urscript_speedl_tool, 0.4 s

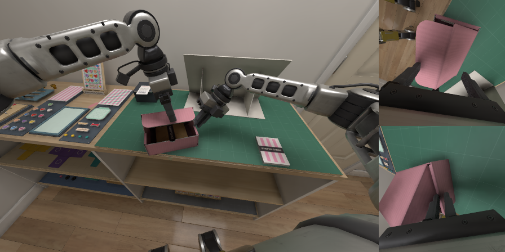R 32 350 365, -57 81 -14, 78 59 20, 13. L -64 249 337, 17 98 4, -25 0 97, 100. Base. Head -14 45. Camera 434, 0 71 71, 100 0 0

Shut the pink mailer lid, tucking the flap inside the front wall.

speedl(in_tool([0.000, 0.000, 0.000, 0.00, 0.00, 0.00]), a=5) # right
rq_move(228) # right
speedl(in_tool([0.017, -0.023, 0.095, -0.27, 0.00, 0.02]), a=5) # left
rq_move(48) # left
set_base([0.000, 0.000, 0.000])
set_head([0.00, 0.00])
